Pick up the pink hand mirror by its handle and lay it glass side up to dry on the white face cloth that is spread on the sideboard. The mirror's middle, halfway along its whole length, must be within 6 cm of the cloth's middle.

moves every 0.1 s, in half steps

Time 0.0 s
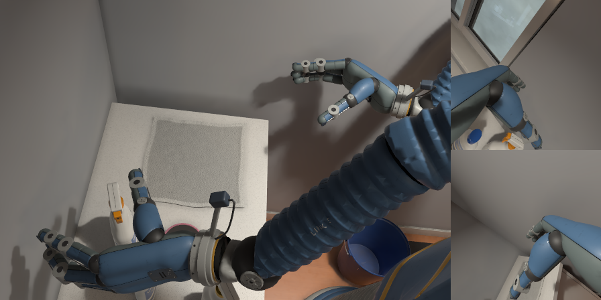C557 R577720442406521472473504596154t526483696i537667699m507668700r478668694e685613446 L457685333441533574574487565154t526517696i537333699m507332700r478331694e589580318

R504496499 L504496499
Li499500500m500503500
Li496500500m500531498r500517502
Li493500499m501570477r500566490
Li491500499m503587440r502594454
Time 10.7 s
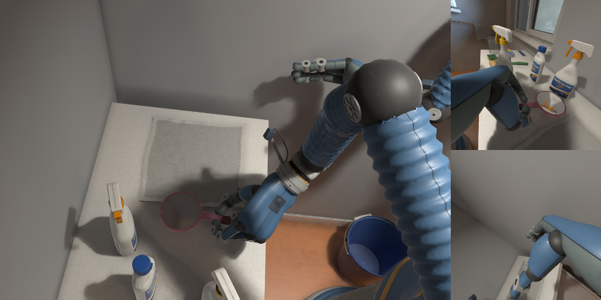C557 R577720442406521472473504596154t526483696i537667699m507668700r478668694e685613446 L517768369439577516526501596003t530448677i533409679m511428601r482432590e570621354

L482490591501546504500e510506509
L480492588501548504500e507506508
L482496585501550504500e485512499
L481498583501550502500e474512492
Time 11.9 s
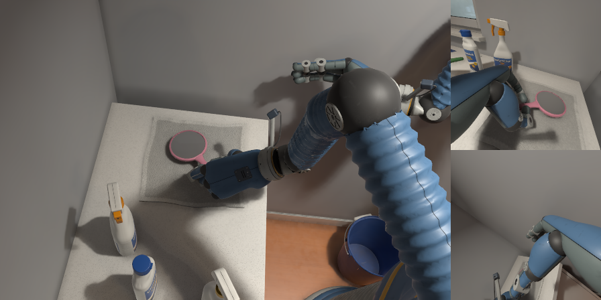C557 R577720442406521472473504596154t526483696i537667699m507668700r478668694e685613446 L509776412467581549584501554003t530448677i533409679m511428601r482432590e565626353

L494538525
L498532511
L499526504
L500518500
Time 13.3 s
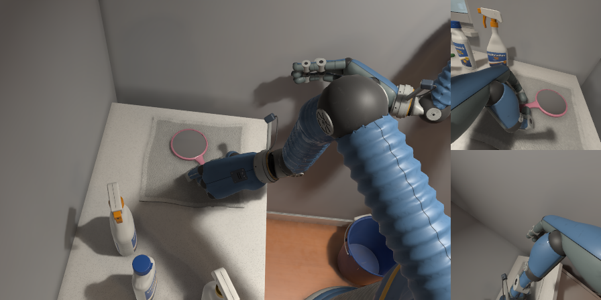C557 R577720442406521472473504596154t526483696i537667699m507668700r478668694e685613446 L509783415469581550586501551009t529451677i533405679m511428601r482432590e564633356

Lt500511499i498484499m500501509r500502508
Lt500507499m500500509r500502508
Lt500502500i499494500m500500510r500501509
Lt500499500m500500509r500501508
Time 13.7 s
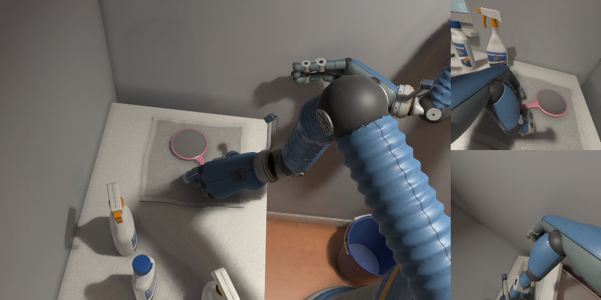C557 R577720442406521472473504596154t526483696i537667699m507668700r478668694e685613446 L509783415469581550586501551024t529460676i530391679m511429614r482435601e564633356

L501490497m500501508r500501507
L502478495
L507456491
L514434485502500499500
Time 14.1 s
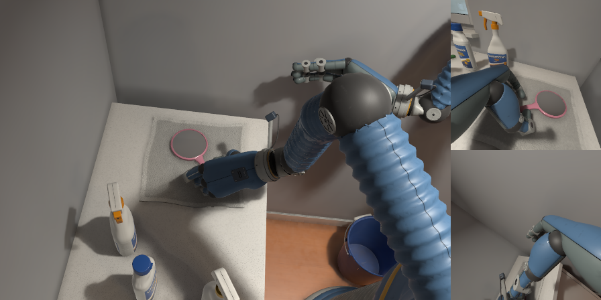C557 R577720442406521472473504596154t526483696i537667699m507668700r478668694e685613446 L509779414469581550586501551023t529459676i530391679m511430619r482435606e564631355

L525412474503500501500
L538400459505500502500
L551396448506500504500
L561402440508500504500
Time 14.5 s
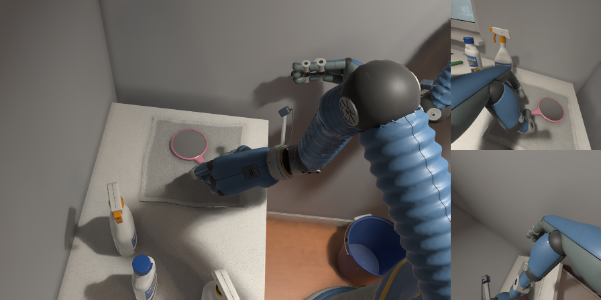C557 R577720442406521472472504596154t526483696i537667699m507668700r478668694e685613446 L515764409468579552586501551023t529459676i530391679m511430620r482435606e568618350

L561414440508500504500
L555432446
L540452458503500503500e526462484
Le517482494
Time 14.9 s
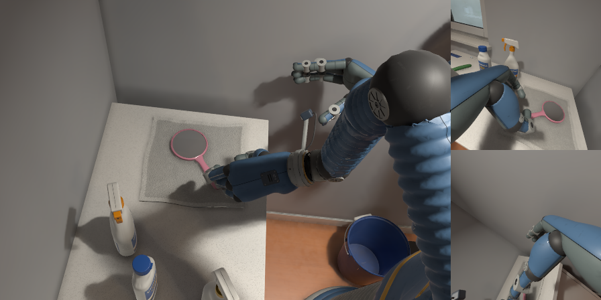C557 R577720442406521472473504596154t526483696i537667699m507668700r478668694e685613446 L523753401466576555586501551023t529459676i530391679m511430620r482435606e573606344

L511488488
hold
hold
hold
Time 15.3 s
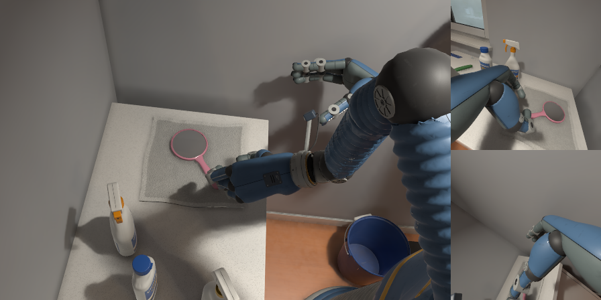C557 R577720442406521472473504596154t526483696i537667699m507668700r478668694e685613446 L524753400466576555586501551023t529459676i530391679m511430620r482435606e575605343

hold
hold
hold
L501496497
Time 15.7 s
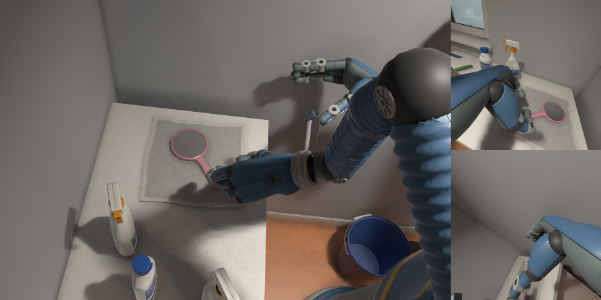C557 R577720442406521472473504596154t526483696i537667699m507668700r478668694e685613446 L524753400466576555586501551023t529459676i530391679m511430620r482435606e575605343

hold
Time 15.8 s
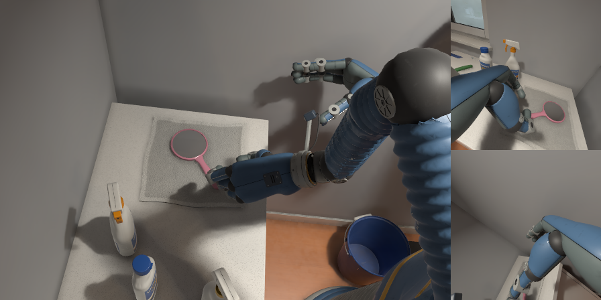C557 R577720442406521472473504596154t526483696i537667699m507668700r478668694e685613446 L524753400466576555586501551023t529459676i530391679m511430620r482435606e575605343

hold
hold
hold
hold
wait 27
done
